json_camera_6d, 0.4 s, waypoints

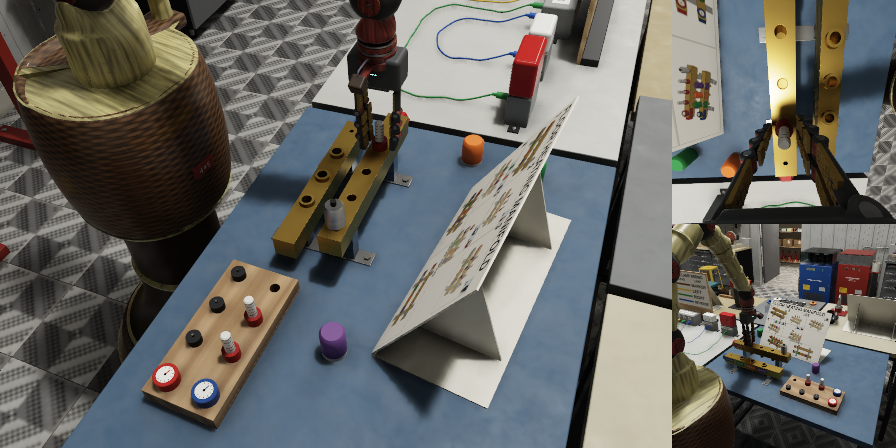R 80 -160 1131, 7 68 73, -92 -24 31, 40. Base. Camera 859, -8 -68 -73
{"arm": {"position": [0.080, -0.160, 1.131], "rotation": [-0.385, 0.697, -0.605, -0.920, -0.236, 0.313], "gripper": 0.040}, "base": [0.000, 0.000, 0.000]}

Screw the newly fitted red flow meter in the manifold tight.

{"arm": {"position": [0.080, -0.161, 1.131], "rotation": [0.498, 0.609, -0.617, -0.864, 0.412, -0.290], "gripper": 0.040}, "base": [0.000, 0.000, 0.000]}
